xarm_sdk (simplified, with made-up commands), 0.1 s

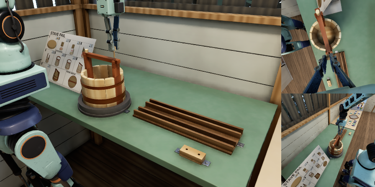R 360 -192 306, -1 -1 -100, 100 2 -1, 14. Base. Camera -306 -837 545, 71 54 -45, 60 -80 -1
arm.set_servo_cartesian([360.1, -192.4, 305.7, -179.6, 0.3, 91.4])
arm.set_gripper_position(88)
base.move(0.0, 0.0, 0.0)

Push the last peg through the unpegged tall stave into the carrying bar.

arm.set_servo_cartesian([365.7, -191.4, 303.4, -180.4, 0.4, 91.9])
arm.set_gripper_position(3)
